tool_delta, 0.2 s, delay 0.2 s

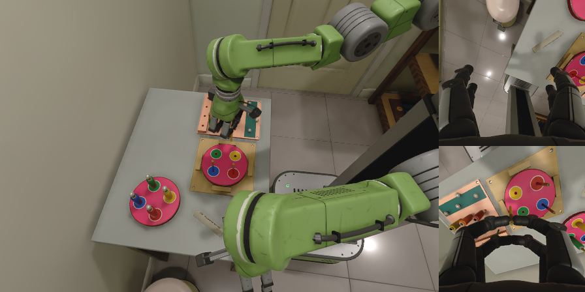R 17 567 398, -1 100 1, -49 0 -87, 0, tips 19 -8 130, 18 8 131, -18 4 129, -18 -6 129. L 49 532 57, 1 100 0, -26 0 96, 126, tips 18 74 147, 18 -74 147, -18 -74 147, -18 74 147. Base. Camera 696, -1 86 51, 100 1 0

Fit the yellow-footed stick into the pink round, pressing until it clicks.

R525513520500501500499t500518486i500473478m500475479r500524481 L500500500 B500500500
